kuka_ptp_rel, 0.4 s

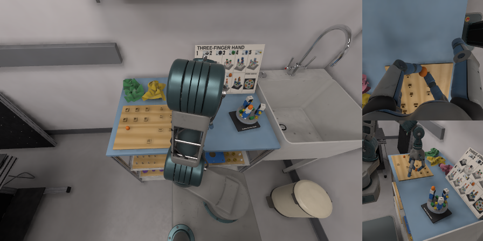R joints -60 74 7 123 1 50 -147, 444 64 121, 0 -1 -100, -67 74 -1, 15, tips 0 -16 156, 98 0 155, 0 18 156, -101 0 154. Torso joints 591. Base. Head -2 57. Camera 10 161 730, 55 -2 -83, -3 -100 0

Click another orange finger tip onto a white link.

PTP_REL {A1 8.11, A2 4.25, A3 5.66, A4 -13.39, A5 -0.07, A6 7.74, A7 0.19}
GRIP(0.4)
SET_thumb({thumb_x 0.0, thumb_y -0.9, thumb_z 0.0})
SET_ring({ring_x 3.1, ring_y 0.0, ring_z 1.8})
